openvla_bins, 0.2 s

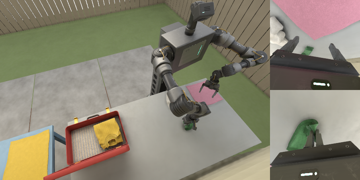R 431 287 1122, -5 59 81, -99 9 -13, 7. L 653 34 1219, -17 80 58, 86 41 -32, 104. Base. Camera 1146, -3 -57 -82

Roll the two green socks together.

132 123 122 126 112 121 10 128 128 128 128 128 128 241 128 128 128
